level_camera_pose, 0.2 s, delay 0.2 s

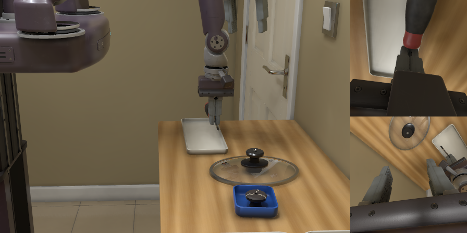R 159 127 1043, 13 99 4, -85 9 52, 60. L 112 414 1259, -1 100 0, 100 1 5, 5. Base. Camera 476, 0 31 95, 100 0 0
R540532511513599504415509552060 L528603565499600500600501505005 B500500500

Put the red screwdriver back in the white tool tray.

L528605565500600500600500505000
